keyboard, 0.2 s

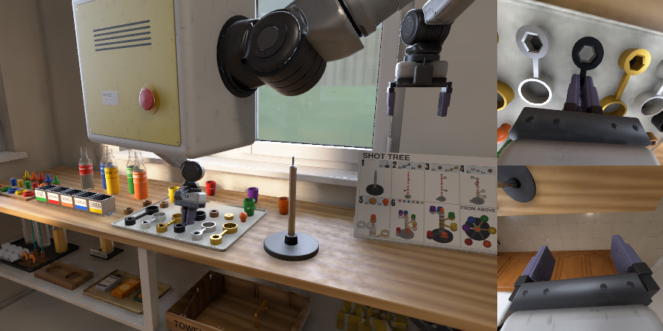R 374 56 754, 0 100 0, 96 0 -28, 94. L -212 459 1085, -11 97 -24, -91 0 42, 7. Base. Camera 1294, 0 23 97, 100 0 0

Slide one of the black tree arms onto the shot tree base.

L> d24 r29 s5 q1 x7
